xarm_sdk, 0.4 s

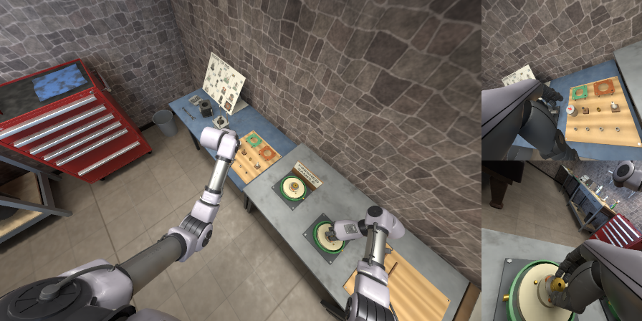R 423 -364 75, -1 0 -100, -43 90 0, 22, tips 14 28 124, 22 65 125, 5 65 125, -11 40 66, -27 37 59. L 605 223 243, 0 0 -100, -100 0 0, 96, tips 15 12 123, 26 -105 124, 5 -106 125, -16 -106 122, -40 -102 103. Base. Camera 221 23 897, 45 17 -88, 36 -93 0
right.set_servo_cartesian([423.4, -364.2, 75.2, 179.9, -0.4, -154.6])
right.set_gripper_position(195)
right.move_thumb(14.4, 27.9, 124.4)
right.move_index(22.1, 65.2, 125.1)
right.move_middle(5.0, 64.6, 125.2)
right.move_ring(-11.3, 40.2, 65.9)
right.move_little(-27.0, 37.5, 59.4)
left.set_servo_cartesian([605.2, 222.9, 242.6, 180.0, 0.0, -90.0])
left.set_gripper_position(850)
left.move_thumb(15.0, 12.0, 123.1)
left.move_index(25.9, -105.4, 124.4)
left.move_middle(5.0, -106.2, 125.3)
left.move_ring(-16.1, -106.3, 121.7)
left.move_little(-39.7, -102.0, 103.2)
base.move(0.0, 0.0, 0.0)

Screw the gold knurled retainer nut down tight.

right.set_servo_cartesian([423.8, -365.0, 74.8, 180.1, -0.4, -165.8])
right.set_gripper_position(35)
right.move_thumb(16.4, 47.2, 118.4)
right.move_index(21.1, 56.5, 122.6)
right.move_middle(5.0, 55.9, 121.6)
right.move_ring(-11.3, 40.2, 62.9)
right.move_little(-27.0, 37.5, 56.4)
base.move(-0.1, -0.1, 0.0)
